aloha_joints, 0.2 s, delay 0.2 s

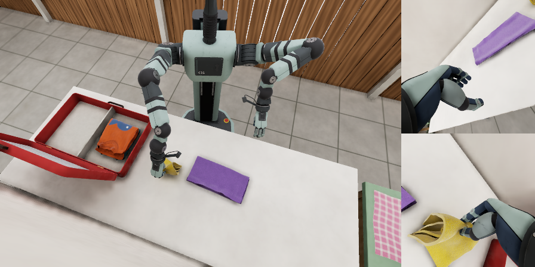R joints 115 10 30 62 41 -24 -10, 641 -209 93, -24 10 -97, 91 -32 -26, 4, tips 3 23 104, 18 37 104, 5 41 107, -10 40 103. L joints 146 55 44 137 61 14 -16, 431 242 164, 0 0 -100, -100 0 0, 50, tips 12 -8 104, 18 -71 105, 3 -71 105, -11 -71 102. Torso joints 687. Base. Camera 968 -15 1082, -48 -2 -87, -3 100 0
[2.552, 0.965, 0.760, 2.392, 1.057, 0.242, -0.283, 0.62, 0.012, -0.008, 0.104, 0.018, -0.071, 0.105, 0.003, -0.071, 0.105, -0.011, -0.071, 0.102, 2.008, 0.179, 0.521, 1.087, 0.723, -0.426, -0.174, 0.04, 0.003, 0.023, 0.104, 0.018, 0.037, 0.104, 0.005, 0.041, 0.107, -0.010, 0.040, 0.103, 0.687, 0.000, 0.000, 0.000]

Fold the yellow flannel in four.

[2.551, 0.963, 0.760, 2.391, 1.056, 0.242, -0.283, 0.62, 0.012, -0.008, 0.104, 0.018, -0.071, 0.105, 0.003, -0.071, 0.105, -0.011, -0.071, 0.102, 2.131, 0.189, 0.530, 1.234, 0.717, -0.182, -0.109, 0.00, 0.014, 0.047, 0.096, 0.016, 0.027, 0.099, 0.004, 0.032, 0.102, -0.009, 0.036, 0.101, 0.686, 0.000, 0.000, 0.000]
